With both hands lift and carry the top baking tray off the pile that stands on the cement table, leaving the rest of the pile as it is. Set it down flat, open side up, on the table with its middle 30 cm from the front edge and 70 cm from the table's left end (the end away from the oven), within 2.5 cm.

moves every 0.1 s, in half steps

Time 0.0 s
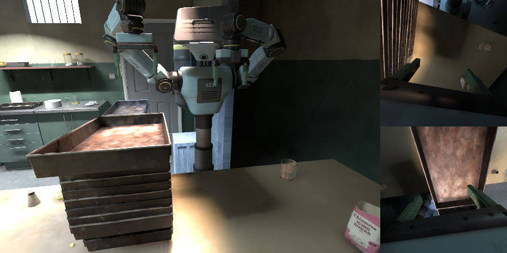C518 R455513432500600500403500476110e420476495 L539524455501600500597499523110e596484502

hold
R500496500 L500496500
R500484500e500484500 L500484500e500484500
R500466500e500466500 L500468500e500466500
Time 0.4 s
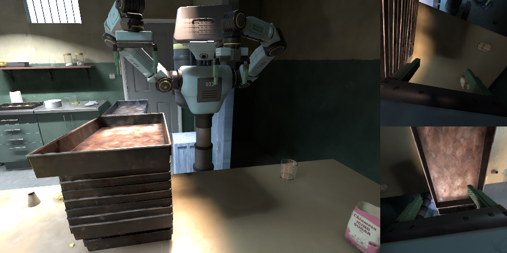C518 R455510432500600501403500476110e420475495 L539522455501600500597499523110e595482502

R500452500e502456500 L500454500e500456500
R500448500e504454500 L500448500e498456500
R502452500e502456500 L500450500e498456500
R500456500e500456500 L500456500e500456500
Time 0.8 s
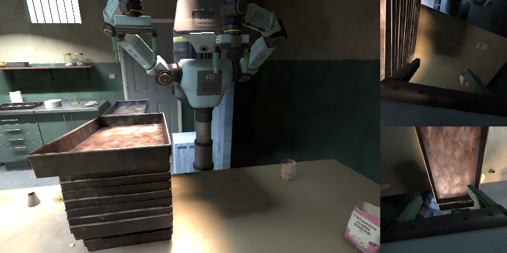C518 R455499432500600500403500476110e421465495 L539511455501600500597499523110e595473502

R498460500e498458500 L500458500e500456500
R500458500e500458500 L500458500e500456500
R500458500e500458500 L500458500e500458500
R500464500e498460500 L500464500e502460500
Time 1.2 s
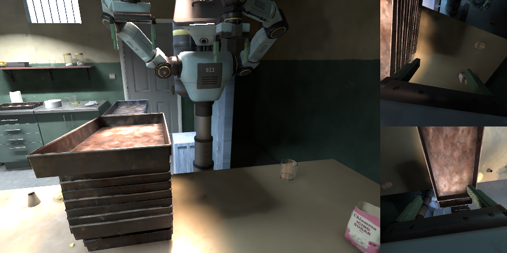C518 R455490432500600500403500476110e421455495 L539502455501600500597499523110e595463502

R500476500e494466500 L500476500e504466498
R500490500 L500490500
hold
hold
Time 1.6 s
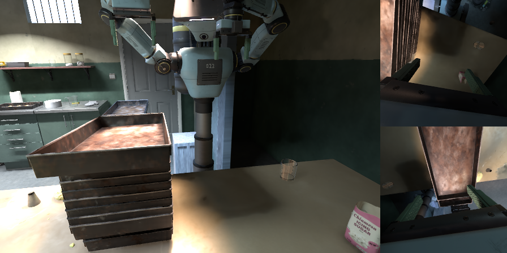C518 R455488432500600500403500476110e420451495 L539500455501600500597499523110e596459501

hold
hold
R492506502498500500460 L494504504500496502460
R482518502496500498460 L484512508500492502460
R468534506494502496460 L470524512502486504460
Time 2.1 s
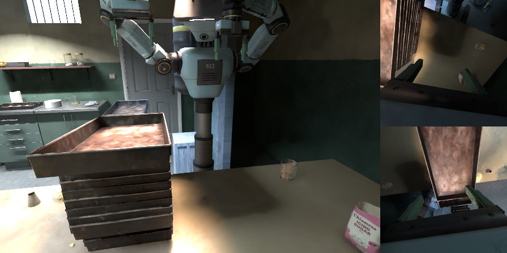C518 R454490432500600499403500476096e418452496 L538501456500600500597500526090e596459501

R454548508492502496460 L456536518502480506460
R438564510488502494460 L446546524502474510466
R430574510484502492500 L438552528502468512500
R430576512484504492500 L436554530502464512500
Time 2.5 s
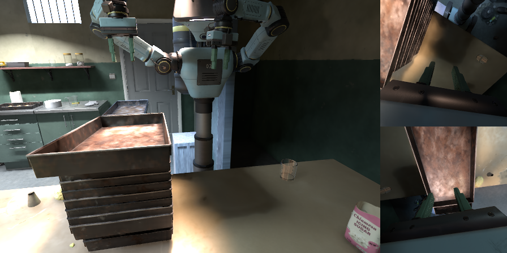C518 R441503434505599490403502477042e402464503 L527510461493600501590506544042e594462500

R432574512484504494500 L436554530502464512500
R434572510484502494500 L440552526504464512500e482504494
R436568510484502492500 L442550524504464512500
R440566508484502492500 L444546524502464512500
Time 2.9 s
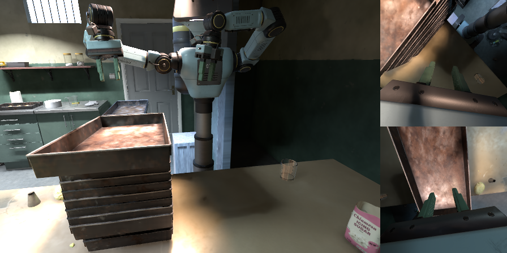C518 R429517436509597479402505479041e389489511 L516521466486599501576511564042e590463498

R442564508484502494500 L446546524502464514500
R446560508484504494500e504658516 L448542522502466514500
R448558508486504492500e514632526 L452540520502464512500
R448556508486504494500e514598536 L454538518502464512500
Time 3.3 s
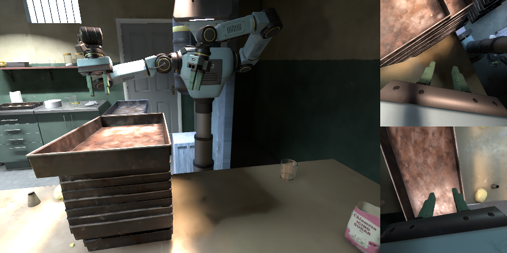C518 R416532438515593466402509480041e388523515 L503531472476597496552516584042e585463497

R450550508484504494500e514578544 L456536518502464512500
R452548508484504494500 L458534518502464512500
R456544506484502494500 L462530516502466512500
R466536504486502494500 L468526512502470512500
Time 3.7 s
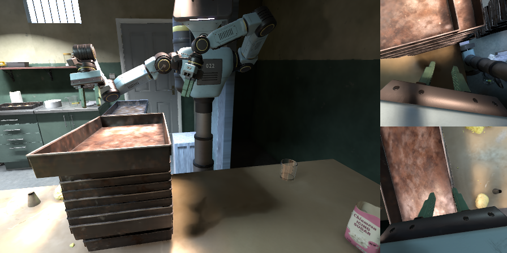C518 R405542440519587454402511481041e392539524 L494539476469595491527518595042e579461498

R472528502488502494500 L476520508502474510500
R482518502492502496500 L484514506502482506500
R490512502496502498500 L490510504500490504500
R496504500 L496504502500494502500
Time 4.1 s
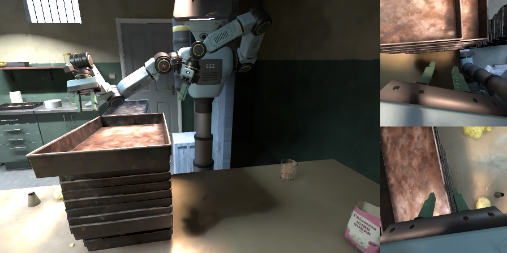C518 R401547441521583449403513482041e395546528 L490542477466593488513518598042e575460499

L500500500
hold
R500500500
R500502500
R500508498
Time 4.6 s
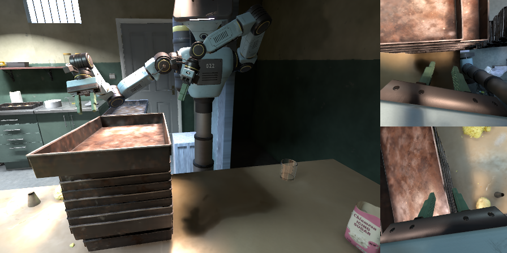C518 R401547441521583448403513482041e395546528 L490543477466593487511518598042e574460499

R502518496
R506532492
R508544490
R508550488
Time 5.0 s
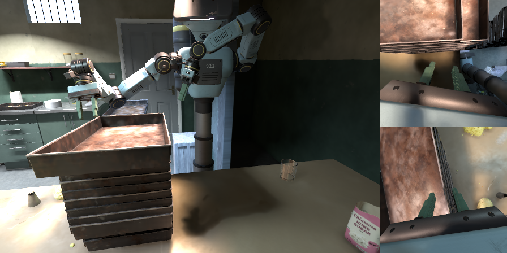C518 R402554439521583449403513482041e397548529 L490543477466593487511518598042e574460499

R508548488
R506538490
R504524494
R502510498
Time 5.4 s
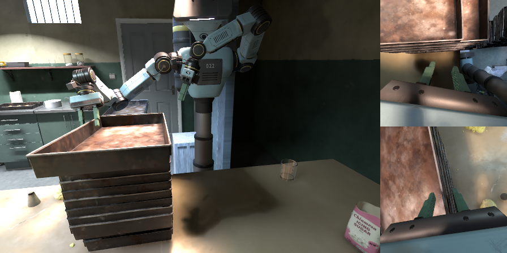C518 R403562437521583449403513482041e399551530 L490543477466593487511518598042e574460499

hold
hold
R500500500500500500460
R500500500500500500460
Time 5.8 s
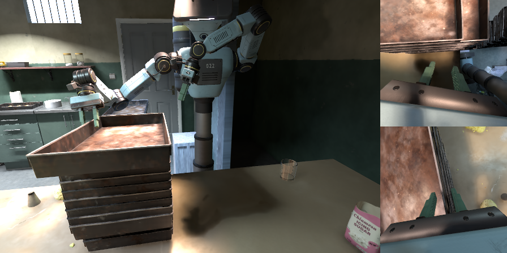C518 R403562437521583449403513482029e399552530 L490543477466593487511518598042e574460499

R500500500500500500464
hold
hold
hold
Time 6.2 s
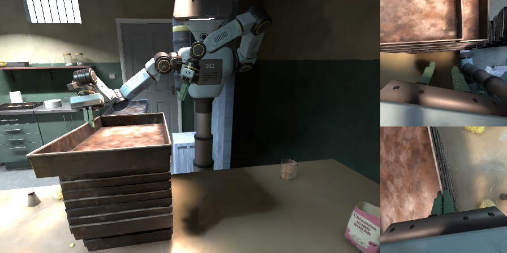C518 R403562437519583448402512482003e399552531 L490543477466593487511518598042e574460499

hold
hold
R502492500502500498500
R500484500506500498500
R500472498510500500500
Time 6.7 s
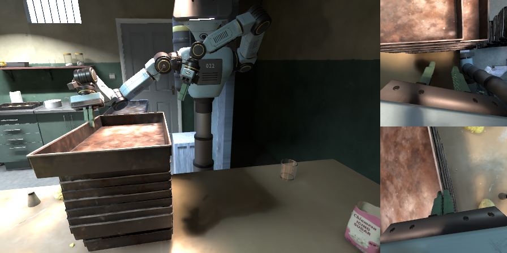C518 R403562437519584449402511483003e398550530 L490543477466593487511518598042e574460499

R500466500512500502500
R502468500510500502500
R502476500508500500500
R500482500
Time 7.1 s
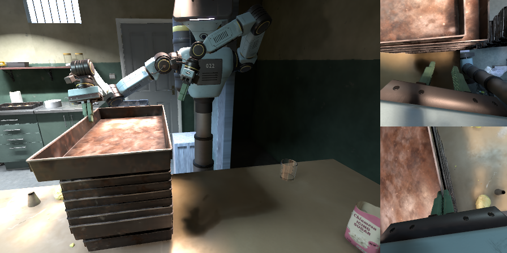C518 R403555437517589457402511483003e394544525 L490543477466593487511518598042e574460499

hold
hold
R500496502498502496500
hold
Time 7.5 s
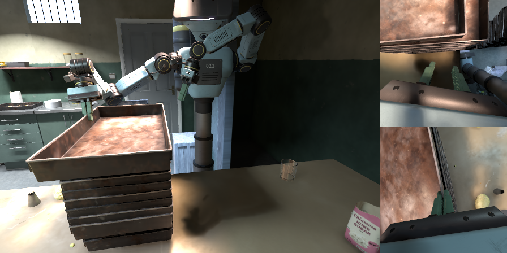C518 R403555437517589457402511483003e394543525 L490543477466593487511518598042e574460499

hold
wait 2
R506496502498502496500
R512496504498506496500
R520496506498508496500
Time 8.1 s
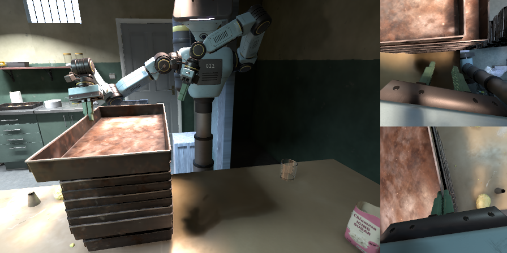C518 R404555437516589457402511485003e394544525 L490543477466593487511518598042e574460499

R526496510500510496500
R534496512500514496500
R540498514500516496500
R546498514500518494500
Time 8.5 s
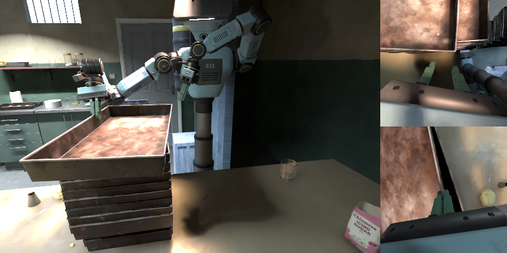C518 R411555439511589455401511496003e396546526 L490543477466593487511518598042e574460499

R548498514500520494500
R548496512500520496500
R544498512498516496500
R536506510496512494500
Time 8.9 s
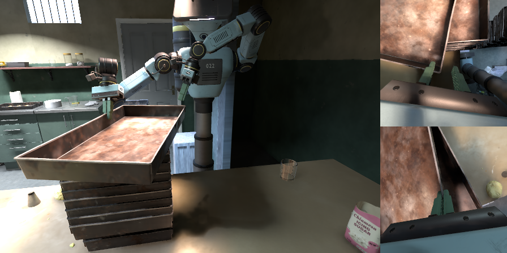C518 R421555442504589454401511511003e397547525 L490543477466593487511518598042e574460499

R528512508494508494500
R516512504494504496500
R508510502496500496500
hold
